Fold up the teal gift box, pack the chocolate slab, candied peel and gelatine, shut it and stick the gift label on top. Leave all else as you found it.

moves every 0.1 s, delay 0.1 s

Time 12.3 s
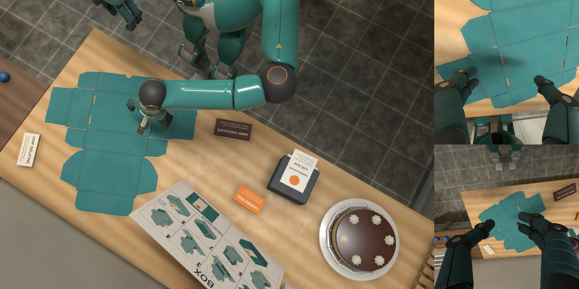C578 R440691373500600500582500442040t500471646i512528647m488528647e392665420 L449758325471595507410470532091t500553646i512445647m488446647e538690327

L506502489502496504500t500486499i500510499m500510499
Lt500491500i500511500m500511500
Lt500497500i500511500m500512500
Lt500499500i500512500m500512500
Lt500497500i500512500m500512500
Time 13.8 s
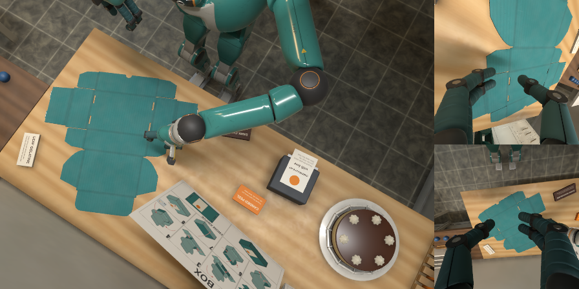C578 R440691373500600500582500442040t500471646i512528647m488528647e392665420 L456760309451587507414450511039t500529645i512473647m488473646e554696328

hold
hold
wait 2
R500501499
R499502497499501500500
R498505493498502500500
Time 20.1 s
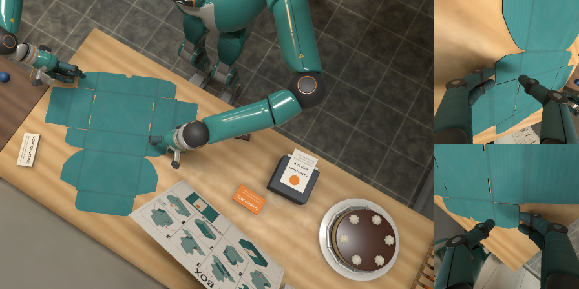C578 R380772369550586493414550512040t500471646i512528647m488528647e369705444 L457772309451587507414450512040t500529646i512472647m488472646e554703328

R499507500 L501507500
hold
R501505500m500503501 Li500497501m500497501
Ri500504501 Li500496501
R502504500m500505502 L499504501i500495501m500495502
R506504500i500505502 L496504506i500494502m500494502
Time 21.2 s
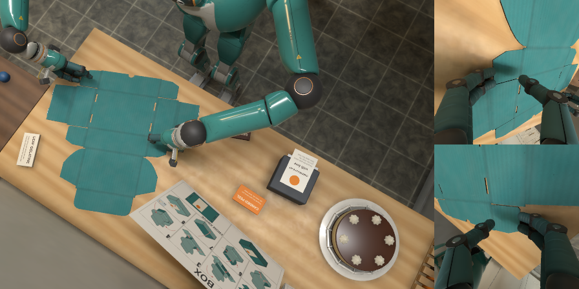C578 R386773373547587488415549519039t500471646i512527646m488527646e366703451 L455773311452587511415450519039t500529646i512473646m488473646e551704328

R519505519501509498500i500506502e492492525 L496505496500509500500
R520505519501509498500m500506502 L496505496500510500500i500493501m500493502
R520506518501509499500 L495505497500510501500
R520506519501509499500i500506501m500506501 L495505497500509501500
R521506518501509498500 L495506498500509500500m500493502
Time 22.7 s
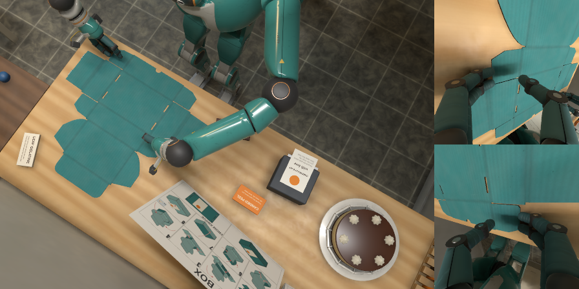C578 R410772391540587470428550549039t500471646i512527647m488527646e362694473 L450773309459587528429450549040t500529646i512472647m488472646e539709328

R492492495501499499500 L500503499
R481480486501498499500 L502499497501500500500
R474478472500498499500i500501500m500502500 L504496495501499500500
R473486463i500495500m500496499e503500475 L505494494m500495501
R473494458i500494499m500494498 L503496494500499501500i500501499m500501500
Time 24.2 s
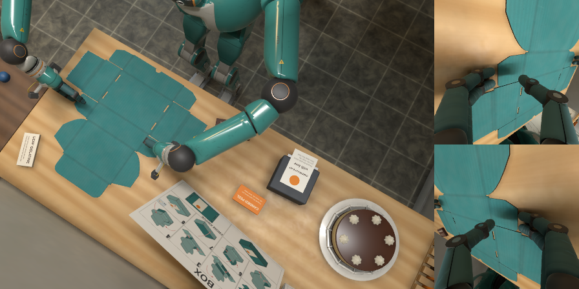C578 R381773351542587472428550548039t500471646i512527646m488528646e372705438 L451773306458586527428450548039t500529646i512473646m488473646e539709328

R504503497 L496503504
R508503495m500501501 L491503507m500498501
R510503494i500502501 L489502507e492498500
R509503494 L490502506i500498501m500497501e493497500
R509503495 L491503506
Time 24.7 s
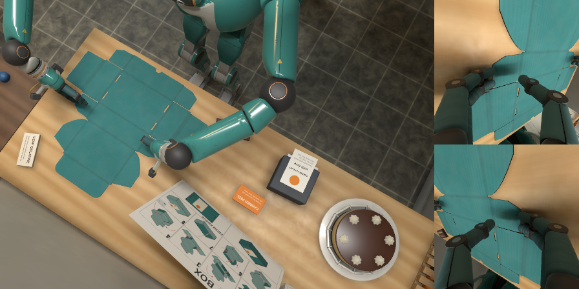C578 R383773350541587472427549548041t500471646i512529646m488529646e373705437 L449773307459587527428451548042t500529646i512471647m488471646e536708328

R507504496 L493503505
R506499496m500497501 L494499505i500504500m500503501
R507493496i500496501m500496501 L493493505i500505500m500504501
R508486496i500495500m500494500 L492486505i500507499m500506500
R509481495499500499500i500492499m500491499 L491481506501501501500i500509499m500509499
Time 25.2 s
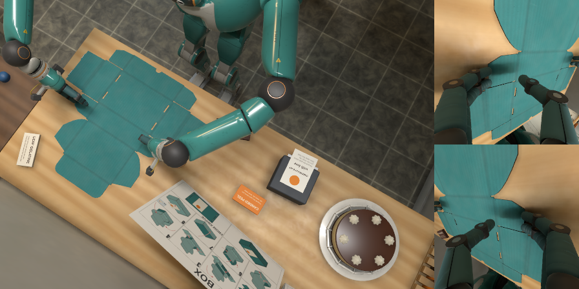C578 R384771349540588473427548549047t500471646i512535648m488535648e372703436 L448771308459587527427451548047t500529646i512465648m488465648e536706327

R514479493501500502500i500490498m500489498e503483493 L488479510499501498500i500511498m500511498
R519482490503500505500i500488498m500488498e507480487 L483481513497500495500i500512498m500512498
R524485486504499506500i500488498m500487498 L478485516496500493500i500513498m500513498
R529490484505499506500i500487498m500486498 L474490519496501493500i500513498m500513498
R531498482504500505500i500489498m500488498 L472498520498501495500i500510498m500510499
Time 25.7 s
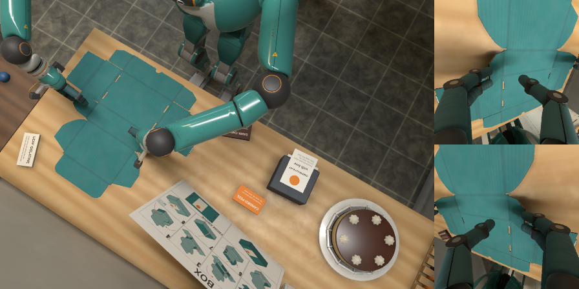C578 R390759345532592478423538551041t500471646i512529646m488529646e377693429 L441759312468592520423462551039t500529646i512473646m488473646e527697328

R530505483 L473504519
R524510486498500495500i500502501m500501501 L478508516503500504500i500498501m500498501
R518513490494500490500i500506502m500505502 L482513513505500509500i500495502m500495502
R512520493493500490500i500508503m500507503 L488520509506500510500i500493502m500492502
R508526495495500491500i500510503m500509503 L492526505506500508500i500491503m500490503
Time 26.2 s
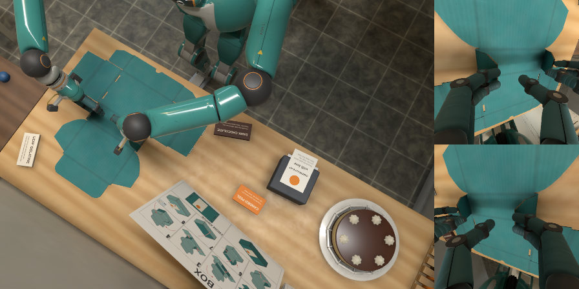C578 R402762337536590476425543550032t500471646i512520645m488519645e380699424 L429762321464590524425457550032t500529646i512480645m488481645e521703329

R505523496m500508501 L495523502i500494501m500492502
R501516499m500507501 L499516501501499502500i500495501m500493502
R492492506i500504500m500504500 L508493495i500497500
R482469514m500501500 L518470490m500495501
R475460522i500501500 L527460489m500497500
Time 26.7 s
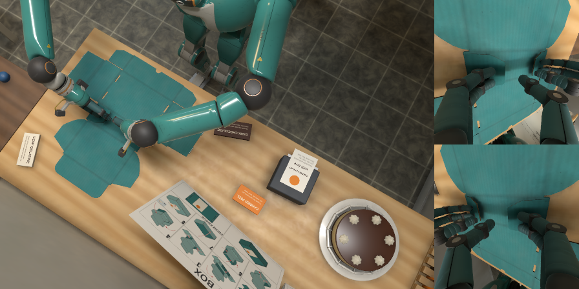C578 R402766337541587473428549548040t500471646i512528647m488528647e378700428 L430766320458587527428450548041t500529646i512472647m488471648e526704328

R475470530500500499500 L533468495m500501499
R485486541 L529483516501501500500
R498499550e476488548 L522495537t500504500i500496500m500498499
R506508554 L516503544500504499500
R510512553 L512504539498508499500t500504500i500496500e513494501
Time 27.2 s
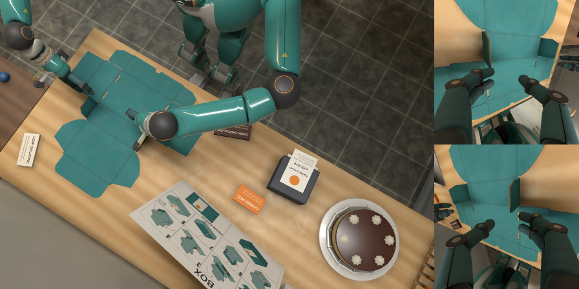C578 R395756358541587472428550548040t500471646i512528647m488528647e366692450 L444754328458587528428450549044t500531646i512470647m488470647e542698327

R514518550 L508506532497513499500e503496500
R517521547 L505505527496517499500
R519524547 L504507526496518499500
R518522544 L503506526496518500500
R514525533 L504507526496518499500
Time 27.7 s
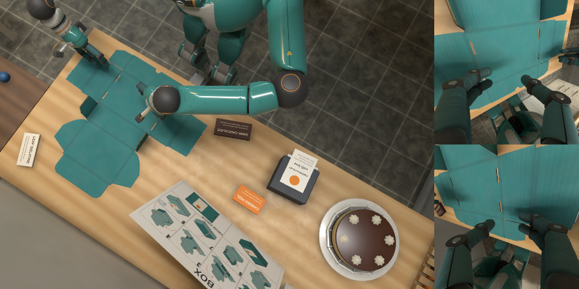C578 R404766384541587472428550548040t500471646i512528647m488528647e362692471 L448757344467589531444455570049t500534646i512467647m488467647e541697327

R509525520 L503507526496518499500
R505517509 L503507525496518499500
L503507525496518499500
Ri500503501 L503507526496518499500
Rm500504501 L503507526496518499500
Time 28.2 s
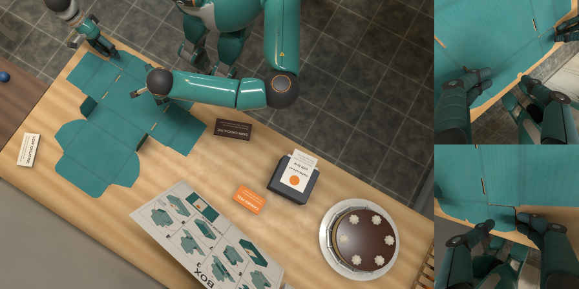C578 R407773392541587472428550548037t500471646i512525646m488525646e362694474 L451761358480592533471462588049t500534646i512467647m488467647e535699327

Ri500504501 L503507525495518499500
Ri500505501m500505501 L503508523495517499500
L502515516497511500500
Ri500506502m500506502 L501522509499505500500
Ri500507502 L500525504e496511501
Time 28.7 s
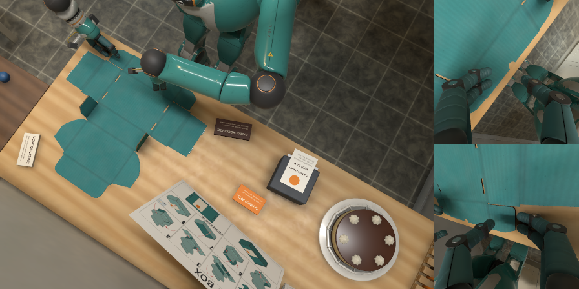C578 R407773392541587472428550548037t500471646i512525646m488525646e362694474 L453767370489595531496469595049t500534646i512467647m488467647e528702328

Rm500507502 L500524500
Ri500507502 L500516499
hold
Ri500507501m500507501 Li500497501m500494503
Ri500508501 Lm500492503
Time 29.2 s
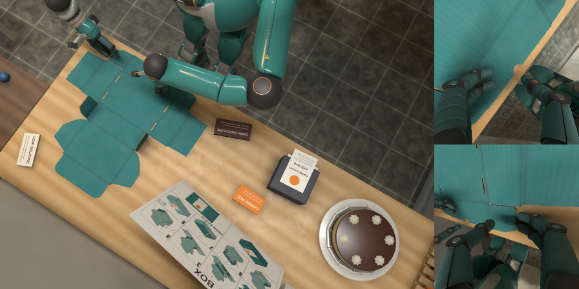C578 R407773392541587472428550548038t500471646i512526646m488526646e362694473 L452773369489595530496470595045t500534646i512470645m488473644e528704328

Rm500508502 Li500495502m500491504
R501506501m500508502 Lm500490504
R500507501i500509502m500508502 Li500494502m500489504
Rm500509502 Li500494502m500488504
Li500493502m500487504
Ri500510502m500510502 Lm500486504
Ri500511503 Li500493502m500485504
R501506501m500511503 Li500493502m500484504
R505507499i500512503 Li500493501m500484504
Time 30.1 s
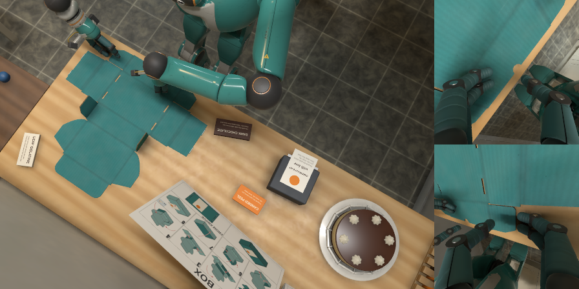C578 R407773392541587472427550548038t500471646i512526646m488526646e362694473 L452773370490595529496470595047t500534646i512469647m488471645e527703328

R509507496m500512503 Li500492501m500483504
R512508494e501502488 Lm500483504
R513509494501500498500i500510502m500510502 Lm500482504
R510509496
R508508497i500508502 Lm500481503
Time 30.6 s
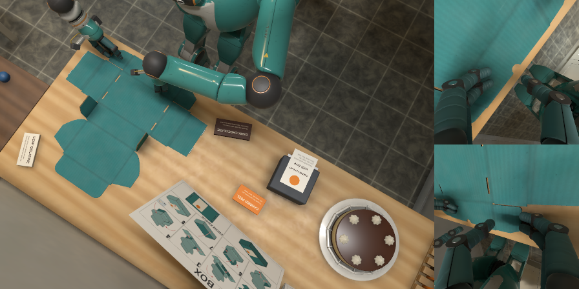C578 R410772390540587472427549549043t500471646i512531646m488531647e362693470 L452773370490595529496470595048t500534646i512467647m488470646e527703328

R507504498i500506502m500506502
R506499498i500505502m500504502 Lm500480503
R507492497i500502502m500502502
R508486496500500498500i500499501m500499501 Li500495501m500479503
R511481493502500502500i500495500m500495500 Lm500478503
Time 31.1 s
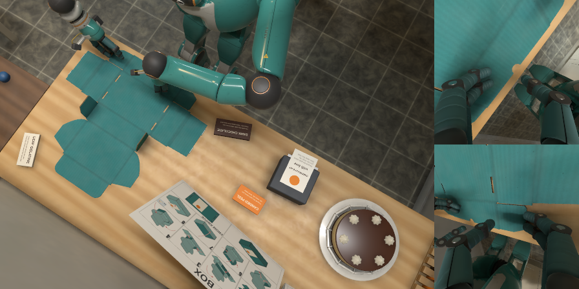C578 R412769389541587473428549549051t500471646i512539649m488539649e362692469 L452773370490595529496470595048t500534646i512467647m488470646e527703328

R515481490504500505500i500491499m500490499
R521483486505499507500i500488499m500487499 Lm500477502
R526487483505499507500i500484498m500484498 Li500496500
R531493480504500505500i500481497m500481497 Lm500477502
R525498482i500494498m500494498
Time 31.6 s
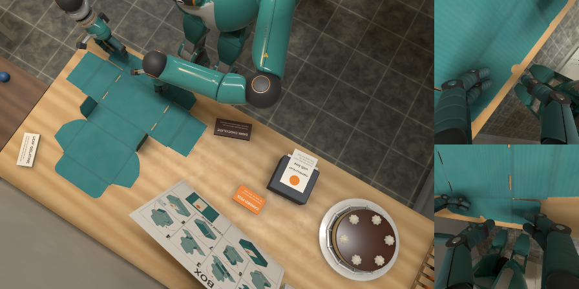C578 R421761384530593481422536552042t500471646i512530648m488529648e366686453 L452772370490595529496470595050t500534646i512465647m488469646e527703328

R520504485497500496500i500500499m500500499 Li500497500
R517511488494500490500m500503500 Li500498500m500476502
R512519491494500489500e497519502
R507524494495500492500 Li500499500
R504524496497500495500 Lm500476502
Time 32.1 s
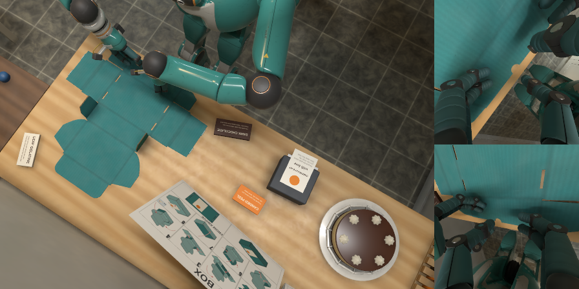C578 R431766377540588475427547549039t500471646i512527646m488528646e366693449 L452773370490595529496470595050t500534646i512465647m488469646e527703328

R501517498t500496499i500504500m500504500 Li500500501m500475502
R492493502t500488499i500513500m500512500
R485472503500500501500t500480499i500521500m500520500 Li500501500
R487471491502500507500t500475500i500526500m500526500 Lm500474502
R494483476505500513500t500471500i500527500m500527500 L501507499t500496500i500504500m500491503
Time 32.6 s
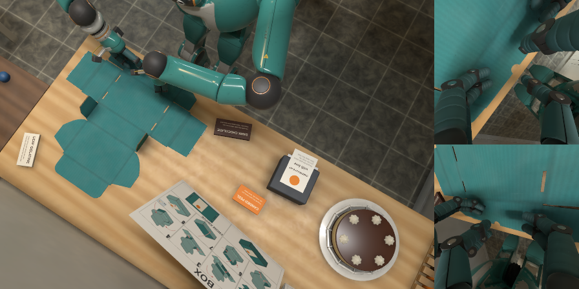C578 R428763377540587473427549548067t500457645i512542647m488541647e366691451 L452772370490595529496470595050t500534646i512465647m488468646e527703328

R498491466507500516500t500471500i500528500m500528500 L503488497i500505500m500501501
R499494462507501516500t500478498i500525497m500525497 L505470495503499501500t500496500i500505500m500503500
R500498459507501516500e534487449 L507469493504492501500t500497499i500503499m500507498
R501505457508501515500t500491496e541493447 L510484492504485501500t500487497i500510498m500513497
R501511454509500515500t500494498 L512495489505482501500t500497499i500503499m500503499
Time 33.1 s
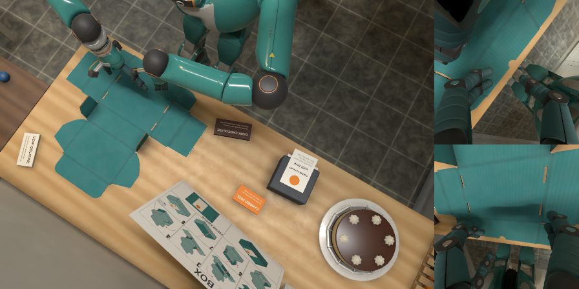C578 R426760358514598485418520554126t500423644i512578645m488577645e381684424 L455762368487594531488467594041t500529645i512471646m488470646e535698327

R502517455509500514500t500497499 L514499487506481500500t500502501i500500501m500500501
R502529468506501510500 L514500486506481500500i500497501
R501536483503501506500 L514500487505481501500m500498501
R499527494t500501500 L514499488505481501500
L514499488505481501500
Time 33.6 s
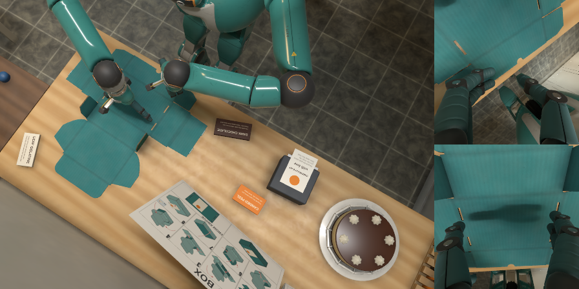C578 R426772341496600498417498556126t500419643i512579644m488579644e399692408 L462761361474591533457458580039t500528646i512473647m488472647e551697328

R500503500 L514500487505482500500
L514500487505482500500e526493506
L514501487505481501500e526493507
L515504487505482501500e525495508
L520513485504487500500
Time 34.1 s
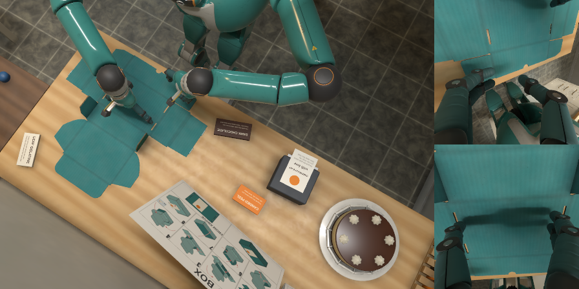C578 R426773341496600497417498556126t500420643i512579644m488579644e399693408 L469761353461587529433451556039t500529646i512472647m488472647e566694331

R500500500 L524522483502492500500
L521530485
L513530491
L506520496
hold
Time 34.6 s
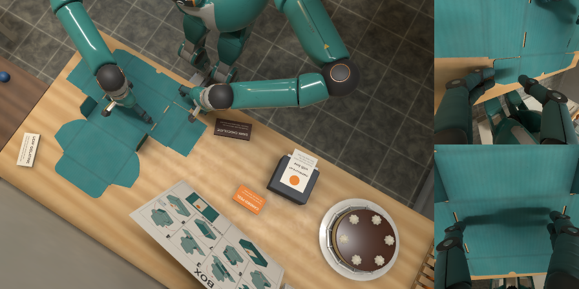C578 R426773341496600497417498556126t500420643i512579644m488579644e399692408 L478773347458586528428450548038t500529646i512473646m488473646e573698334

hold
L500503500i500497501m500496501
Li500496501
Lm500495501
R500506499 Li500495501m500494501
R500515498 Li500494501
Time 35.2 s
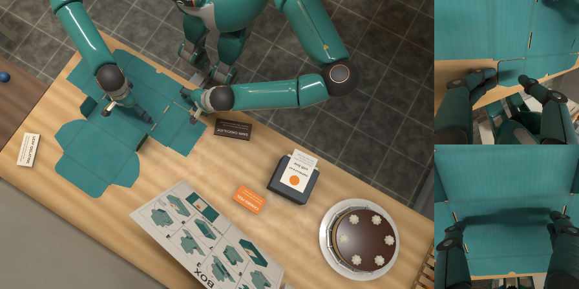C578 R426774341496600497417498556126t500420643i512579644m488579644e399693408 L479773346458587527428450548037t500529646i512475646m488475646e573698334

R500516498500500501500 L498502502m500493502
R501509499 L494502504i500493502m500492502
R500509499500500501500 L491503505
Rt500501501 L489504506
Rt500501501i500499500 L491504505
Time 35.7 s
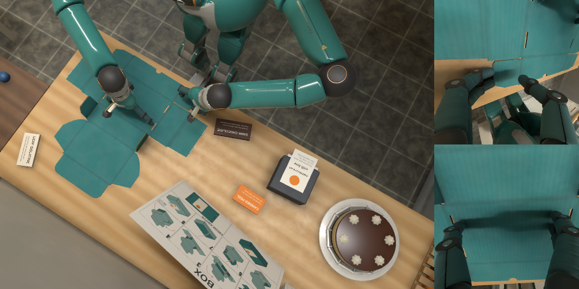C578 R426776341497600495417500556126t500419642i512580644m488581643e399695408 L476773348459587527427451548040t500529646i512471646m488471646e571698333

Rm500498501 L493504504
Rm500497501 L494502503
Rt500502501i500498501 L495497503i500499502
L494490504i500500501m500499501
R500508500m500496502 L493484504i500503500m500502500
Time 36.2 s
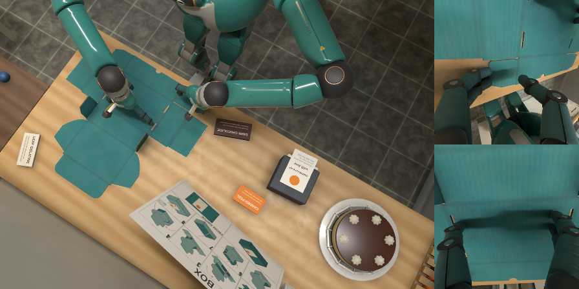C578 R426776341497600495417500555126t500419642i512580643m488581643e398695408 L475770349459587527427451548047t500529646i512464648m488464648e570698332

Ri500497501 L491481505500501500500i500506499m500505500
L487480508497501496500i500509499m500507500
Rm500495502 L481481512496500493500i500510498m500509499
Ri500498501 L476484515495500492500i500511498m500510499e463490489
Ri500500501m500497502 L473489516496501494500i500512498m500510498e459492490
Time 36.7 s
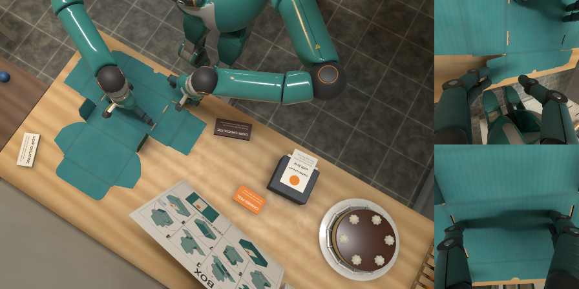C578 R425776340497600495416500555126t500420643i512578644m488580643e398695408 L469761353468592521423462550045t500529646i512466647m488468648e560693329

Rt500505502i500498501m500495502 L471494517497501497500i500512498m500509498e461498492
Rt500510504i500494503m500492504 L472502517501501501500i500511499m500507499e471507495
Rt500509504 L476513515506501507500
Rt500506503i500496502m500494503 L484521512508500510500i500500502m500496502
Rt500504502i500497501m500495502 L492528508507500509500i500493503m500490503
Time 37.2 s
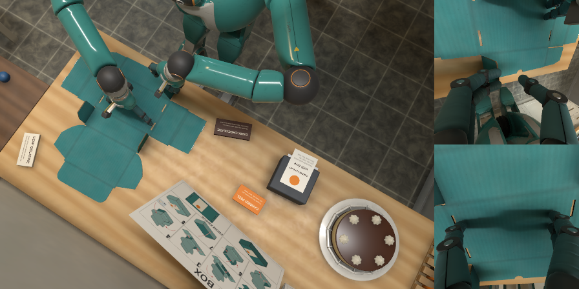C578 R425776340497600495416500555126t500421643i512578645m488579644e399694408 L456762361464590524425457550029t500529646i512484644m488481645e548697327

Rt500503501m500496501 L494526503505500508500i500490503m500491502
Rt500502501i500499500m500497501 L495521501i500492502
L497515501i500492502
Rt500501500m500498501 L499508500i500493501
Ri500499500 Lm500498500
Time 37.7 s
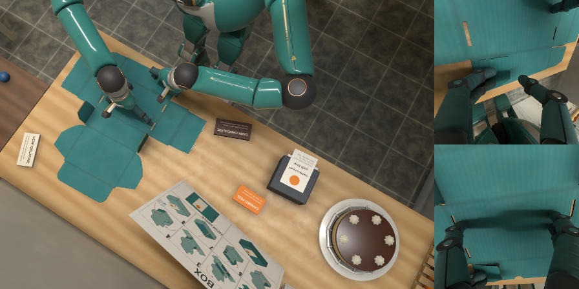C578 R425776340496600495416500555126t500421643i512578644m488580643e399694408 L454771363458586528428450548037t500529646i512475646m488474646e549704328

R502509501 Li500493501m500497501
Rt500502501 Li500493501
R502497504t500512506i500492504m500490505 L505491496i500492501m500496501
R502477509t500525508i500482506m500480507 L512471491
R500463517t500539508i500472507m500470508 L510457494499502500500t500505500i500490500m500494500
R497466528500500499500t500538505i500471506m500470506 L500460504499505500500i500496500m500496500
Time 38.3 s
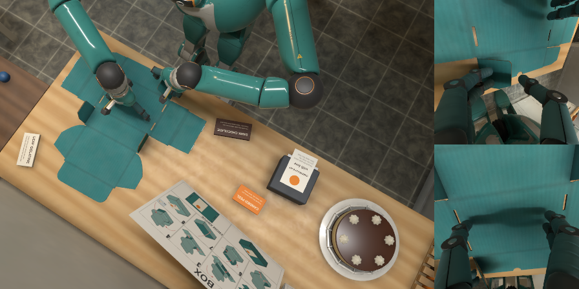C578 R426765346496600496417499555092t500449651i512558650m488558651e395688410 L458758360458587528429450550047t500531646i512465647m488469647e554698328

R495482531500500497500t500521501i500482503m500482503 L493474509498509499500i500500499e488485498
R494493523499500495500t500478494i500512496m500512495 L492489506497514499500
R494499517498500494500t500472494i500515495m500517495 L495499505496517499500
R494502516498500494500t500479494m500515495 L497502504496519499500
R494502517498500494500t500498496i500504497m500504497 L498502506495519499500
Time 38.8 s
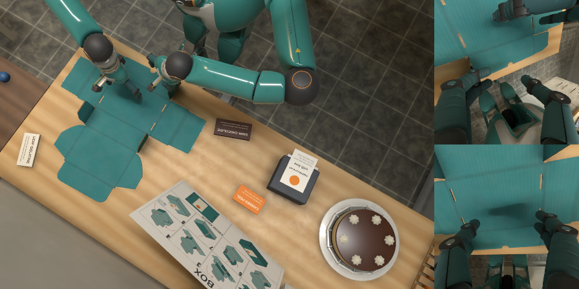C578 R423762357504600492417508555106t500438647i512561648m488561648e383684422 L455754364467589532444454569050t500533646i512466646m488467647e546694327

R493502517497500494500t500504499i500499499m500499499 L497503506495518499500
R493502516497500494500t500507499i500497499m500492499 L497503506495518499500
R493501516498500494500t500504500i500495500m500496500 L497504506496519499500
R493501516498500494500t500503500i500490500m500490500e485500522 L497504506496519499500
R493502517497500494500i500495500m500495500e486500523 L497504505495518499500
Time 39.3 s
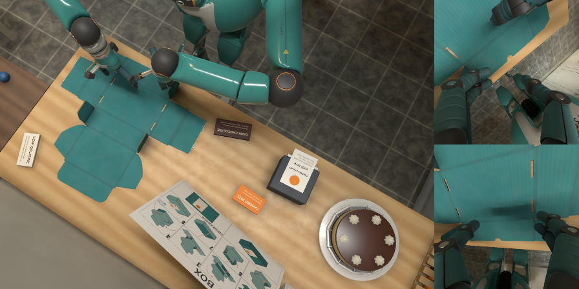C578 R420762365514598486418520554095t500444645i512556647m488556647e374684434 L454755367480592534471462588050t500533646i512466646m488467647e537696327

R493502517497500494500t500508500i500495500m500495500 L497504505495518499500
R493501516498499494500t500508500i500495500m500495500 L497504505495519500500
R493502516498499494500t500509500i500490500m500495500 L498511505497515500500
R493502516497500494500t500507500i500495500m500495500 L498520503
R494501517497500494500t500506500i500490500m500489500 L499526503e494510501
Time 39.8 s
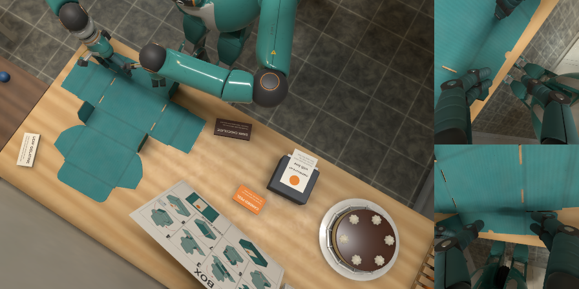C578 R416763374525595481421531552076t500454645i512546647m488548647e367686448 L453760369490594532496468595050t500533646i512466646m488467647e530698328

R494501517497500494500t500506500i500495500m500495500 L500528502500500500500
R493501516497500494500t500505500i500490500m500489500 L500528500
R493502516498500494500i500495500m500495500 L500529500
R493501516498500494500t500504500i500495500m500490500 L500522500
R493501516497500494500t500505500i500495500m500495500 L500511500i500501500
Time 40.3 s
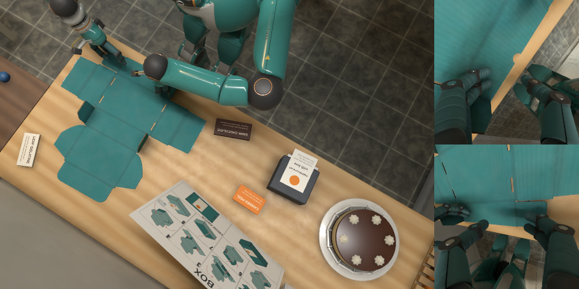C578 R413762383535591476425542550059t500461645i512537647m488536647e363688462 L453773369489594531496468595047t500533646i512468646m488472645e528704328

R492505517497500494500t500510500i500495500m500495500 Li500500501
R489511517498500494500t500505500i500495500m500495500 Lm500493502
R489519513t500505500i500495500m500495500 Li500498502m500491503
R491527508499500498500i500498500m500498500 Lm500490503
R494525504t500512497i500491498m500492498 Li500497502m500489503
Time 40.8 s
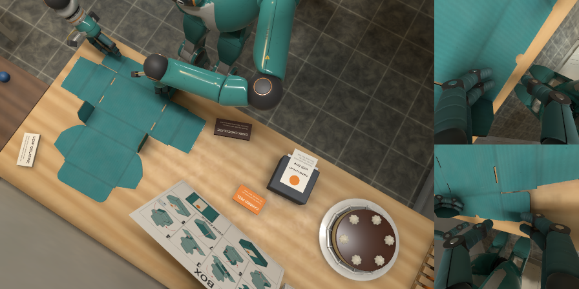C578 R409771391542587472428550548044t500469645i512530647m488529647e362693473 L453773369489595530496469595046t500533646i512469646m488473645e528704328

Rt500522493i500484496m500484496 Lm500488503
R499505500t500524492i500486497m500482495 Li500497502m500487503
Rt500492502i500508503m500505501 Li500497502m500486503
R500500499i500514504m500511503 Lm500485503
Li500496502m500484503
